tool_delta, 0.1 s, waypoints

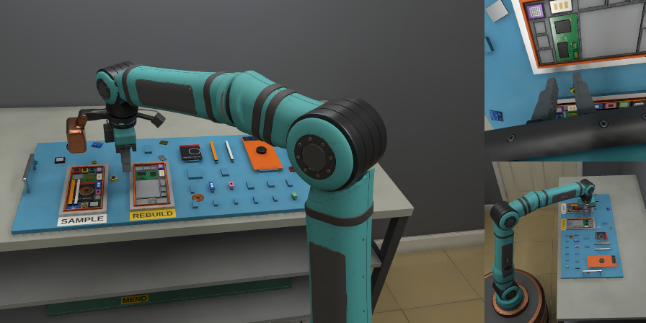R -242 658 943, -1 100 5, 30 5 -95, 22. Camera 710, 4 55 83, 100 -8 0

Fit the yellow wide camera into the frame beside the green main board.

R477506508495499448500
